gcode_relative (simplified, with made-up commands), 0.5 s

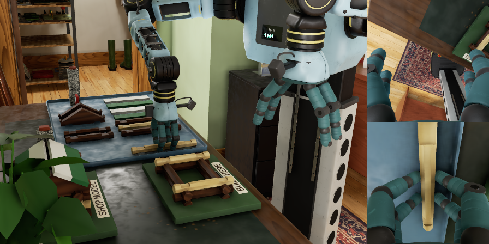R 354 -219 21, 0 0 -100, 45 89 0, 15, tips 19 -16 131, 19 16 131, -19 16 130, -19 -16 131. L 507 263 254, 0 0 -100, 0 -100 0, 112, tips 19 66 131, 19 -66 131, -19 -66 131, -19 66 131. Base. Camera 1165 617 527, -68 -64 -35, -69 72 1

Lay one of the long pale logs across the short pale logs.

T1 G91 G1 X6.7 Y7.8 Z35.4 A0.0 B0.1 C6.2 S0.1
T1 M100 (thumb) 0.0 3.1 -1.4
T1 M100 (index) 0.0 -3.7 -1.9
T1 M100 (middle) 0.0 -4.5 -2.1
T1 M100 (ring) 0.0 4.5 -2.1
